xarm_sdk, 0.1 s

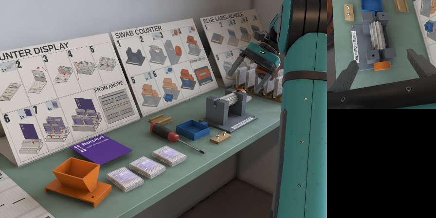R 609 -512 119, 18 62 -77, 94 14 33, 99. Camera -125 416 500, 72 -58 -39, -62 -78 0
arm.set_servo_cartesian([609.1, -512.1, 119.0, 156.9, -33.7, 111.7])
arm.set_gripper_position(763)

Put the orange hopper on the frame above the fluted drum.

arm.set_servo_cartesian([588.1, -433.0, 127.1, 160.5, -33.8, 112.2])
arm.set_gripper_position(776)
